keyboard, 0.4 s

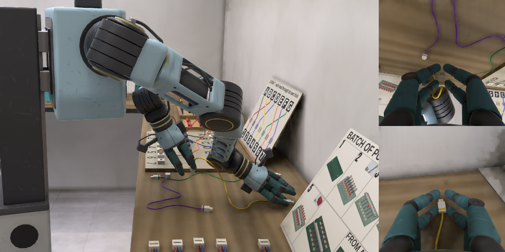R 293 481 1179, 87 49 -6, -7 0 -100, 7, tips 19 -10 131, 19 13 131, -19 16 131, -19 -14 131. L 2 399 1163, 46 88 14, -31 1 95, 3, tips 19 10 131, 19 -10 131, -19 -13 132, -19 13 132. Base. Camera 509, 1 24 97, 100 -3 0

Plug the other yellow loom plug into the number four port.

R> x7 thumb 0 4 0 index 0 -5 0 middle 0 5 0 ring 0 -5 0 L> middle 0 2 -2 ring 0 -2 -2
